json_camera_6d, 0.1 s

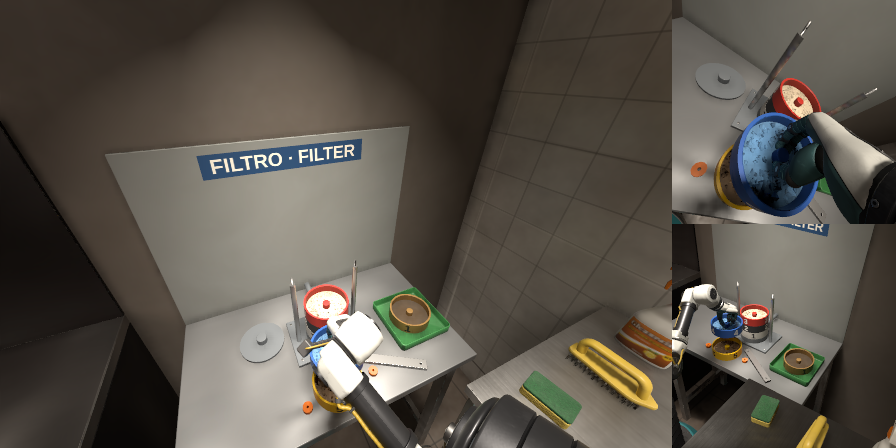R 3 327 663, 0 85 52, -25 -51 83, 16, tips 15 30 124, 24 62 125, 6 61 125, -10 40 58, -21 40 52. Base. Camera 790, 0 -85 -52
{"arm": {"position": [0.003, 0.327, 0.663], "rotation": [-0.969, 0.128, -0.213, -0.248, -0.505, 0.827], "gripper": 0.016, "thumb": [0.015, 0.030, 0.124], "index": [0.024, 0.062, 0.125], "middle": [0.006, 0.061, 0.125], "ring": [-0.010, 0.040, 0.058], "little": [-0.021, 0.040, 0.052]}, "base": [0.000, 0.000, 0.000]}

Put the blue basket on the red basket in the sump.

{"arm": {"position": [0.000, 0.281, 0.656], "rotation": [-0.952, 0.162, -0.260, -0.307, -0.487, 0.818], "gripper": 0.001, "thumb": [0.016, 0.046, 0.119], "index": [0.022, 0.054, 0.122], "middle": [0.006, 0.053, 0.122], "ring": [-0.010, 0.041, 0.056], "little": [-0.021, 0.041, 0.051]}, "base": [0.000, 0.000, 0.000]}
